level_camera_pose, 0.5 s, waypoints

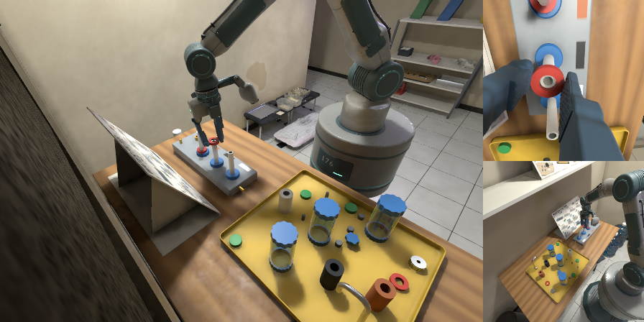R -94 427 641, 9 100 4, 91 -10 41, 34. Base. Camera 569, -3 64 77, 100 4 0
R477607410509600504591490541034 B500500500

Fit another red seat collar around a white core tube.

R476620410508600504591491541000 B500501500
